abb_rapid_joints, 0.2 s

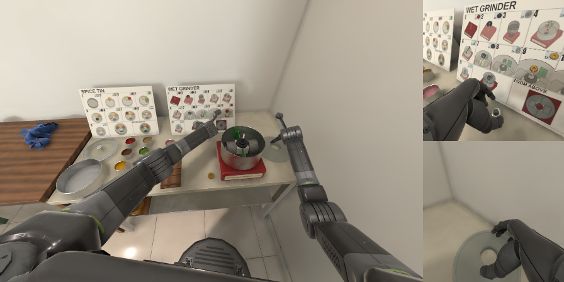R joints 37 13 -13 69 -7 -66 78, 659 -302 87, 39 24 -89, 51 -86 -1, 76, tips 15 1 125, 24 92 126, 6 92 126, -10 40 66, -22 39 60. L joints 57 2 -60 39 2 -58 120, 709 110 60, 47 -27 -84, -50 -87 0, 25, tips 15 -19 125, 15 -74 126, 6 -44 74, -10 -40 66, -21 -39 60. Torso joints 389. Base. Head 7 47. Camera 73 9 661, 68 8 -73, 12 -99 0
T_ROB_R: MoveAbsJ [37.0,13.3,-12.8,68.6,-7.3,-66.3,78.2], vmax, fine, tool0;
T_ROB_R: g_MoveTo 75.9;
T_ROB_R: Set_thumb [14.9,1.3,124.5];
T_ROB_R: Set_index [24.1,92.5,125.5];
T_ROB_R: Set_middle [6.3,91.9,125.6];
T_ROB_R: Set_ring [-10.2,39.9,65.9];
T_ROB_R: Set_little [-21.7,38.8,59.7];
T_ROB_L: MoveAbsJ [57.2,2.3,-59.5,38.8,2.3,-58.3,119.9], vmax, fine, tool0;
T_ROB_L: g_MoveTo 24.7;
T_ROB_L: Set_thumb [15.2,-19.1,124.6];
T_ROB_L: Set_index [15.4,-73.9,125.7];
T_ROB_L: Set_middle [6.3,-43.7,74.1];
T_ROB_L: Set_ring [-9.9,-39.8,66.4];
T_ROB_L: Set_little [-21.2,-39.1,59.6];
Set_torso [389.1];
Set_base [0.0,0.0,0.0];
Set_head [6.9,46.9];

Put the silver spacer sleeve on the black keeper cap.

T_ROB_R: g_MoveTo 75.8;
T_ROB_R: Set_thumb [15.0,1.3,124.5];
T_ROB_R: Set_index [24.0,92.6,125.5];
T_ROB_R: Set_middle [6.3,92.1,125.6];
T_ROB_R: Set_ring [-10.3,39.9,65.9];
T_ROB_R: Set_little [-21.2,39.2,59.3];
T_ROB_L: MoveAbsJ [56.8,-0.6,-59.9,31.2,0.4,-52.8,122.0], vmax, fine, tool0;
T_ROB_L: Set_index [15.3,-74.0,125.7];
T_ROB_L: Set_middle [6.3,-43.7,74.2];
T_ROB_L: Set_ring [-9.9,-39.7,66.4];
T_ROB_L: Set_little [-20.9,-39.1,59.6];
Set_base [-0.1,0.1,0.0];
